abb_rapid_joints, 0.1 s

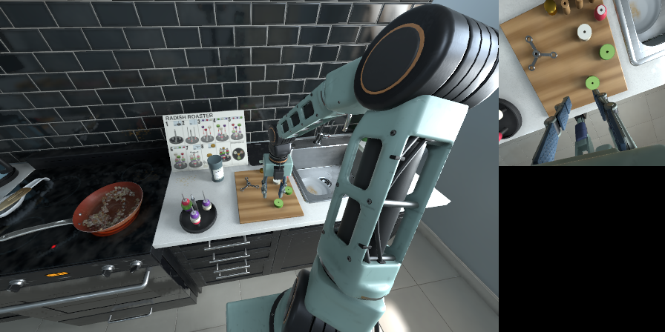R joints 36 23 36 118 -19 44 18, 442 -38 111, 0 1 -100, -12 -99 -1, 52. Torso joints 441. Base. Camera 3 122 670, 74 -11 -67, -14 -99 0
MoveAbsJ [36.3,23.4,36.0,118.3,-19.1,43.8,18.1], vmax, fine, tool0;
g_MoveTo 52.1;
Set_torso [441.4];
Set_base [0.0,0.0,0.0];

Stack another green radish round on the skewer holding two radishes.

MoveAbsJ [38.4,26.7,34.2,117.8,-22.5,41.2,19.3], vmax, fine, tool0;
Set_base [-0.1,0.0,0.0];
